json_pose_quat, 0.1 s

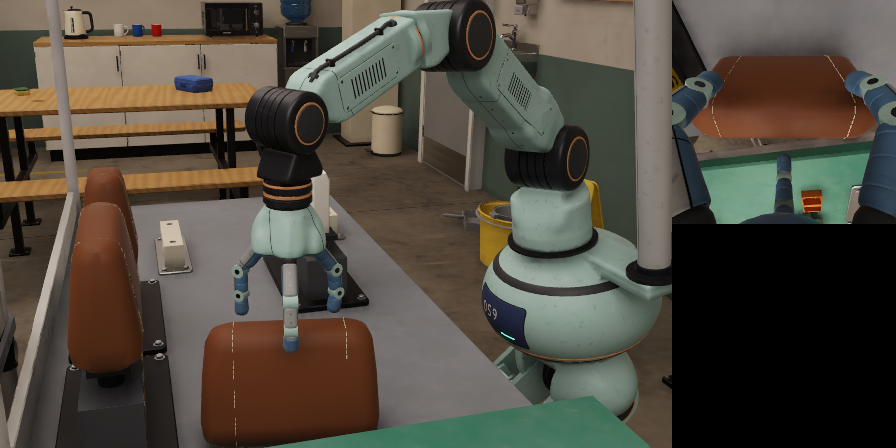R 540 274 163, 0 0 -100, -71 71 0, 121, tips 0 -69 147, 59 34 147, -59 34 146. Base. Camera 782 1084 566, -33 -89 -31, -94 35 1
{"arm": {"position": [0.540, 0.274, 0.163], "rotation": [0.001, -0.381, 0.924, -0.002], "gripper": 0.121, "thumb": [0.000, -0.069, 0.147], "index": [0.059, 0.034, 0.147], "middle": [-0.059, 0.034, 0.146]}, "base": [0.000, 0.000, 0.000]}

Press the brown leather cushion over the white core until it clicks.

{"arm": {"position": [0.540, 0.272, 0.132], "gripper": 0.122, "thumb": [0.000, -0.069, 0.146], "index": [0.060, 0.034, 0.146]}}
